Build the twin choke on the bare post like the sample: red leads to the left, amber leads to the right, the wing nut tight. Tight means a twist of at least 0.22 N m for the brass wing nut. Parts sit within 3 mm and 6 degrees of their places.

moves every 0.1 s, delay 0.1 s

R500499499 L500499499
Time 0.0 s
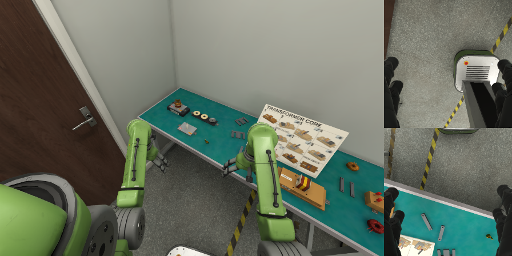C547 R553648321500600500403500524126t518426647i518574647m482574647r482426647e552610248 L450664343500600500597500476126t518574647i518426647m482426647r482574647e455618267 E514546

E490500
E465500
E435500
E413500
E411499
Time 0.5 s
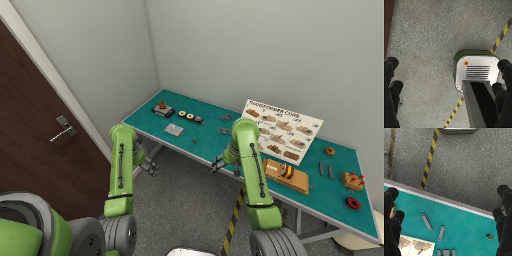C547 R537647328500600500400500508126t518426647i518574647m482574647r482426647e548610256 L432664333500600500600500492126t518574647i518426647m482426647r482574647e449618259 E505546

E431499
hold
hold
R501500499
hold
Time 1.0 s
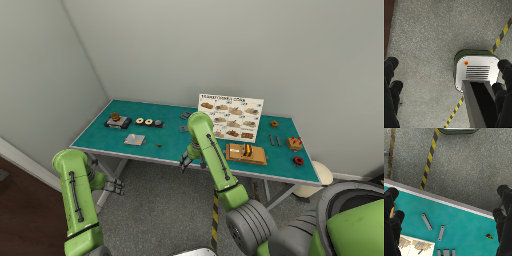C546 R507648334500600500402500479126t518426647i518574647m482574647r482426647e538610268 L405664309500600500598500521126t518574647i518426647m482426647r482574647e442618243 E488546

hold
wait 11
R518503505500503500500t500505500i500495500m500495500r500505500e504507501 L512501508500514500500t500494500i500506500m500506500r500494500e500499501
R536507510500507500500t500511500i500489500m500489500r500511500 L523502517500529500500t500489500i500511500m500511500r500489500
R547509514500509500500t500511500i500489500m500489500r500511500 L532503524500539500500t500489500i500512500m500512500r500488500
R551510516500509500500t500509499i500489499m500489499r500510499 L537504528500545500500t500491500i500511500m500511500r500489500
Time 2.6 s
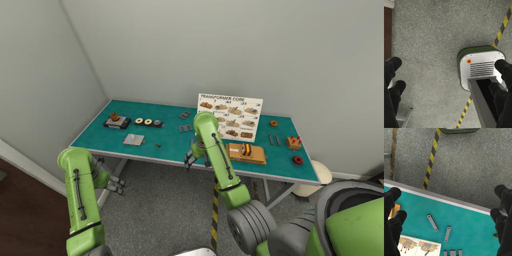C546 R514648337500600500401500484119t518432647i518568647m482568647r482432647e540612269 L409664312500600500600500500119t518568647i518432647m482432647r482567647e443617245 E488546

R552511516500509500500t500506500i500489500m500489500r500511500 L538504530500547500500t500494500i500511500m500511500r500489500
R552511515501509500500t500505500i500489500m500489500r500511500 L537504530501548500500t500495500i500511500m500511500r500489500
R552510515501510499500t500506500i500488500m500488500r500512500 L537504529501548499500t500495500i500511500m500511500r500489500
R552510515500510499500t500507500i500489500m500489500r500511500 L537504528500547499500t500493499i500511497m500511497r500489497
R551510516500510499500t500508500i500489500m500489500r500511500e513496514 L532503524500540500500t500492500i500511493m500511493r500489493
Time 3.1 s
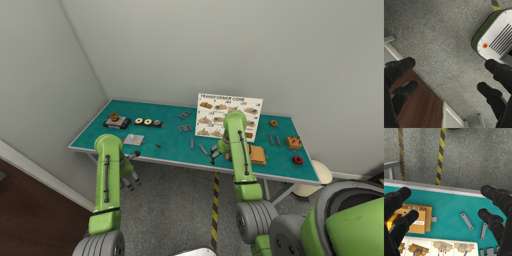C546 R542655346499600500400499501089t518444647i518550647m482550647r482450647e545616272 L429667328499600500564500423090t518556647i518450647m482450647r482550647e445620254 E488546

R551510516501509499500t500508500i500495500m500495500r500505500 L525502519501532500500t500491500i500512487m500512487r500488487
R551509515501509499500t500509500i500496500m500496500r500504500 L514501510501518499500t500491497i500505493m500505493r500495493
R551510515501510499500t500509500 Lt500491493i500504493m500504493r500496493
R551509515501510499500t500505500i500486498m500486498r500514498 L500499499t500491490i500502496m500502496r500498496
R550509515501509499500t500501500i500499500m500499500r500501500 L499499499500500500500t500495493
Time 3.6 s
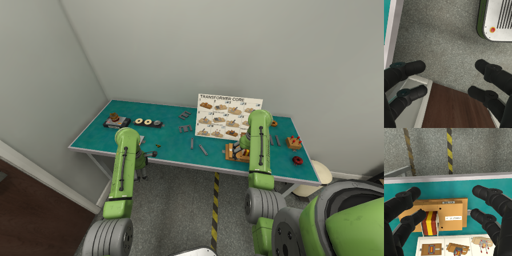C546 R569661355499600500402499519066t518458647i518540647m482540647r482460647e554616281 L439669337500600500521500402060t518541643i518465635m482465635r482535635e447621261 E488546

R550510516501509499500t500501500r500498500 L499499499t500496495
R550510516501510499500 Lt500497495e499511502
R547509515501509499500 Lt500497500i500504499m500504499r500496499
R539507512501507499500 Lt500496501i500509497m500509497r500491497e499507501
R522503507501504499500 Lt500500499i500499500m500499500r500501500
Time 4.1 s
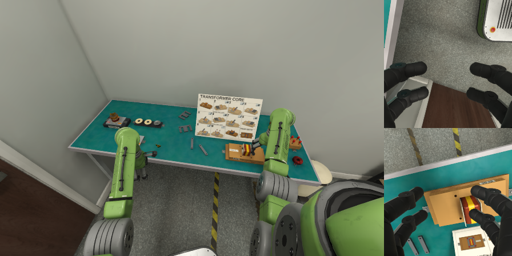C546 R597667363499600500407499536062t518460647i518538647m482538647r482461646e566615293 L439669337500600500521500402050t518533634i518467632m482467632r482532632e447623262 E488546

Lt500501497
R498498499 Li500495501m500495501
hold
hold
hold
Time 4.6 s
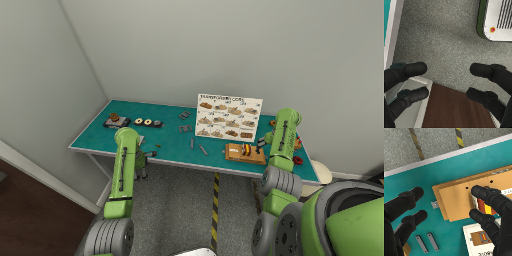C546 R602668365500600500408500539062t518461647i518539647m482539647r482461646e569614296 L439669337500600500521500402050t518533632i518467632m482467632r482533632e447623262 E488546

hold
R499498499
hold
hold
hold
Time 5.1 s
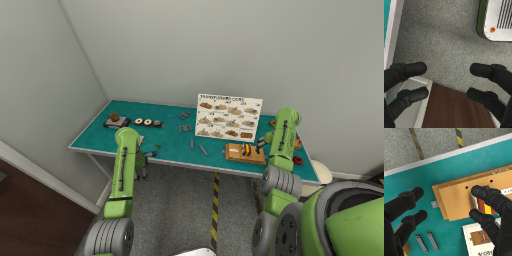C546 R602668365500600500408500539062t518461647i518539647m482539647r482461646e569614296 L439669337500600500521500402050t518533632i518467632m482467632r482533632e446623262 E488546

hold
B502499498
B509497491
B518493482
B528489473
L501501503500500500500 B536485465
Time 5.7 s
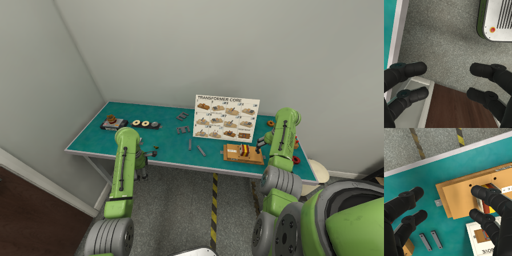C546 R602667367500600501408500539062t518461647i518539647m482539647r482461646e570614299 L440668338500600500521500402050t518533632i518467632m482467632r482533632e447623264 E488546

B542483459
R501502502 B546481454
B549480452
B549479451
B547480452
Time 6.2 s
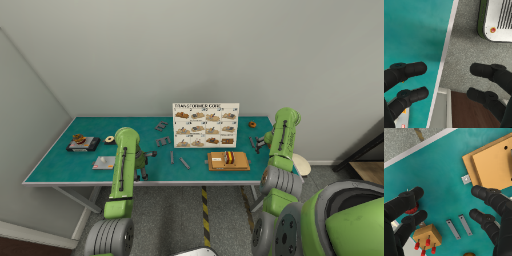C546 R602668366500600500408500539062t518461647i518539647m482539647r482461646e569614296 L439669337500600500521500402050t518533632i518467632m482467632r482533632e447623261 E488546

B544482456
B539484461
B532487468
B524490476
B515495486
